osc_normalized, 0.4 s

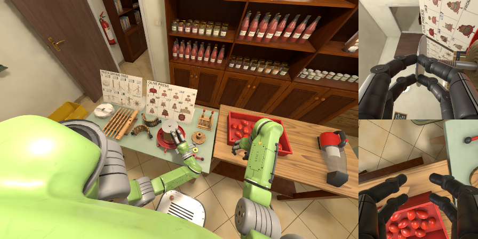R 459 -199 209, 1 0 -100, 17 99 0, 34, tips 18 -25 147, 18 25 147, -18 25 147, -18 -25 147. L 452 206 195, 63 75 20, 13 16 -98, 0, tips 18 5 145, 18 -8 146, -18 -8 146, -18 5 145. Base. Head 22 54. Camera 101 28 861, 55 23 -80, 38 -93 0

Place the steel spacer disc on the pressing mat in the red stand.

[0.000, 0.000, 0.000, 0.000, 0.000, 0.000, 0.46, 0.000, 0.000, 0.000, 0.000, 0.000, 0.000, 0.000, 0.000, 0.000, 0.000, 0.000, 0.000, 0.006, 0.003, -0.286, -0.211, 0.176, 0.001, 1.00, 0.000, 0.000, 0.006, 0.000, 0.009, -0.008, 0.000, 0.000, 0.000, 0.000, 0.007, 0.006, 0.000, 0.000, 0.000, 0.000, 0.000]
